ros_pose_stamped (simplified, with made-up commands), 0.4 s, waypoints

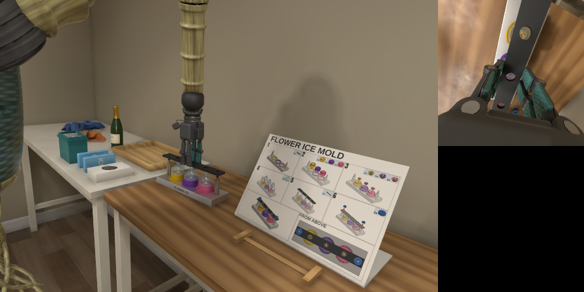R 698 -203 128, 1 0 -100, 98 -22 1, 38. Base. Camera -172 -769 451, 86 44 -25, 47 -88 6
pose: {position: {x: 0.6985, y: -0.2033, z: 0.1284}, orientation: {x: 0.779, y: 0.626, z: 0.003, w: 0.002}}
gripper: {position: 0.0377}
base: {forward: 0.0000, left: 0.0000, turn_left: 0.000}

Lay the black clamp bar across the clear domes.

pose: {position: {x: 0.6984, y: -0.2037, z: 0.1188}, orientation: {x: 0.779, y: 0.626, z: 0.004, w: 0.002}}
gripper: {position: 0.0275}
base: {forward: 0.0002, left: 0.0000, turn_left: 0.000}
